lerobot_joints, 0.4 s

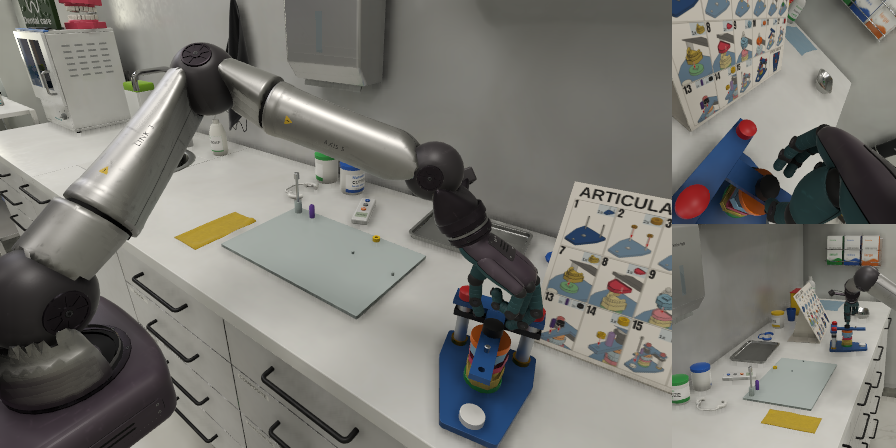R joints -10 57 -72 92 50 37 9, 496 -377 152, -1 0 -100, 22 -98 0, 30, tips 15 22 125, 24 67 126, 6 67 126, -10 40 66, -21 39 59. Torso joints 679. Base. Camera -4 -484 549, 68 56 -48, 63 -77 -1
{"j1.pos": -9.8, "j2.pos": 56.7, "j3.pos": -71.9, "j4.pos": 91.6, "j5.pos": 49.6, "j6.pos": 37.2, "j7.pos": 9.4, "grip.pos": 32, "thumb_x.pos": 15.1, "thumb_y.pos": 22.0, "thumb_z.pos": 124.7, "index_x.pos": 23.8, "index_y.pos": 67.3, "index_z.pos": 125.6, "middle_x.pos": 6.4, "middle_y.pos": 67.5, "middle_z.pos": 125.5, "ring_x.pos": -9.5, "ring_y.pos": 40.4, "ring_z.pos": 65.6, "little_x.pos": -21.5, "little_y.pos": 39.4, "little_z.pos": 59.4, "t1.pos": 679.5, "forward.pos": 0.0, "left.pos": 0.0, "turn_left.pos": 0.0}

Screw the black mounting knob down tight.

{"j1.pos": 11.3, "j2.pos": 37.6, "j3.pos": -43.2, "j4.pos": 95.3, "j5.pos": 57.7, "j6.pos": 26.7, "j7.pos": -42.9, "grip.pos": 15, "thumb_x.pos": 15.1, "thumb_y.pos": 32.0, "thumb_z.pos": 123.3, "index_x.pos": 23.4, "index_y.pos": 57.5, "index_z.pos": 124.7, "middle_x.pos": 6.4, "middle_y.pos": 58.2, "middle_z.pos": 124.1, "ring_x.pos": -9.5, "ring_y.pos": 40.4, "ring_z.pos": 65.7, "little_x.pos": -21.4, "little_y.pos": 39.3, "little_z.pos": 58.8, "t1.pos": 679.3, "forward.pos": 0.0, "left.pos": 0.1, "turn_left.pos": 0.0}
